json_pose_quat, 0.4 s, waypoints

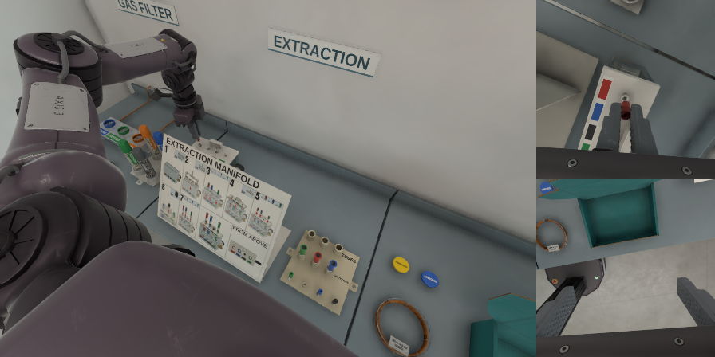R 352 -485 478, 0 0 -100, 0 -100 0, 110. L 469 603 185, 0 0 -100, 91 41 0, 10. Base. Head 36 52. Camera 116 45 727, 50 36 -79, 59 -81 0
{"right": {"position": [0.352, -0.485, 0.478], "rotation": [0.000, -1.000, 0.000, 0.001], "gripper": 0.110}, "left": {"position": [0.469, 0.603, 0.185], "rotation": [0.000, 0.543, 0.840, 0.001], "gripper": 0.010}, "base": [0.000, 0.000, 0.000], "head": [0.628, 0.907]}

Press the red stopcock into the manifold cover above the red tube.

{"left": {"position": [0.469, 0.603, 0.181], "rotation": [0.000, 0.541, 0.841, 0.001], "gripper": 0.000}, "head": [0.626, 0.906]}
